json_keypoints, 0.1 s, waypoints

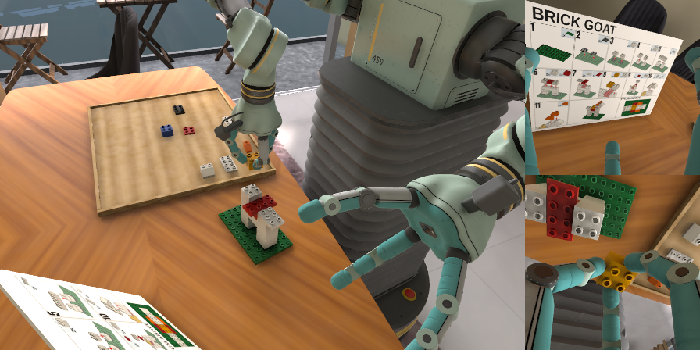R 447 16 895, -1 -5 -100, -15 -99 6, 26, tips 0 -17 144, 20 11 146, -22 11 145. L 539 399 1049, 92 -2 -39, 31 -57 76, 142, tips 0 82 147, 71 -41 147, -71 -41 147. Base. Camera 718 524 1345, -38 -66 -65, -88 47 4
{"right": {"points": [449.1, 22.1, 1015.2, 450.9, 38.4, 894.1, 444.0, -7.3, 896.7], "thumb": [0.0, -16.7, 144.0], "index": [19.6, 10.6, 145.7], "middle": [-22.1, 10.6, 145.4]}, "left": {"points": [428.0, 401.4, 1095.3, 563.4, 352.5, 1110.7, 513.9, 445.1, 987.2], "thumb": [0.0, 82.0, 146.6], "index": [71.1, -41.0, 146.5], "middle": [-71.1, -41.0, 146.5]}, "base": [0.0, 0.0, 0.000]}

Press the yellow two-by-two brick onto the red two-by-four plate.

{"right": {"points": [466.1, 86.8, 1009.1, 465.2, 95.2, 888.4, 468.2, 64.5, 890.2], "thumb": [-0.5, -16.2, 143.8], "index": [0.3, 7.5, 137.5], "middle": [-1.4, 8.2, 137.3]}, "left": {"points": [428.0, 401.4, 1095.2, 563.4, 352.4, 1110.6, 514.0, 445.1, 987.2]}, "base": [0.1, 0.6, 0.000]}
